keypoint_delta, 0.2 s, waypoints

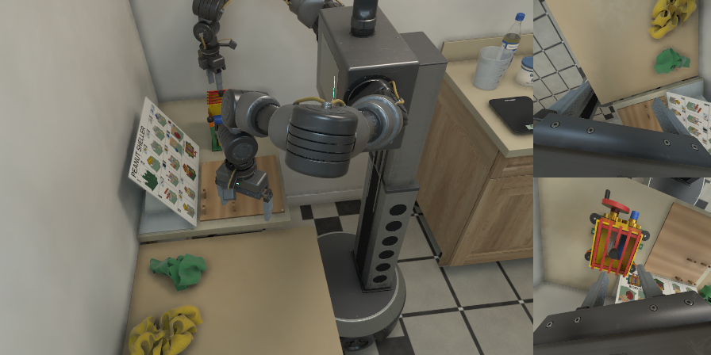R -234 795 1314, -1 100 0, 59 0 -81, 50. L -92 744 656, -1 100 0, -89 0 46, 110. Base. Camera 1059, -4 70 71, 100 6 0

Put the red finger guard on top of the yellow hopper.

R476478448502500501502500501 L499501498501499501501500501 B500500500
